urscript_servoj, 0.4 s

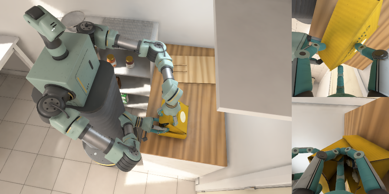R joints 67 21 -128 114 26 -132 21, 519 -100 117, 98 -1 -21, -17 50 -85, 0, tips 0 -5 146, 5 3 146, -9 6 146. L joints 79 4 -81 79 112 -116 -8, 529 -45 186, 7 0 -100, 51 86 4, 84, tips 0 50 147, 43 -25 147, -43 -25 147. Torso joints 495. Base. Camera 477 -448 1099, -10 48 -87, 99 17 -2
servoj([1.1656, 0.3609, -2.2313, 1.9960, 0.4607, -2.3042, 0.3701]) # right
rq_move(255) # right
set_thumb([0.000, -0.005, 0.146]) # right
set_index([0.005, 0.003, 0.146]) # right
set_middle([-0.009, 0.006, 0.146]) # right
servoj([1.3726, 0.0739, -1.4122, 1.3875, 1.9524, -2.0263, -0.1470]) # left
rq_move(104) # left
set_thumb([0.000, 0.050, 0.147]) # left
set_index([0.043, -0.025, 0.147]) # left
set_middle([-0.043, -0.025, 0.147]) # left
set_torso([0.495])
set_base([0.000, 0.000, 0.0000])

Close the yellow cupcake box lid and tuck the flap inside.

servoj([1.1660, 0.3596, -2.2316, 1.9939, 0.4613, -2.3022, 0.3694]) # right
rq_move(225) # right
set_thumb([0.000, 0.013, 0.134]) # right
set_index([-0.016, -0.009, 0.128]) # right
set_middle([0.014, -0.009, 0.128]) # right
servoj([1.3471, 0.0688, -1.4090, 1.3638, 1.9154, -2.0100, -0.1774]) # left
rq_move(105) # left
set_index([0.044, -0.025, 0.147]) # left
set_base([0.000, 0.000, 0.0005])
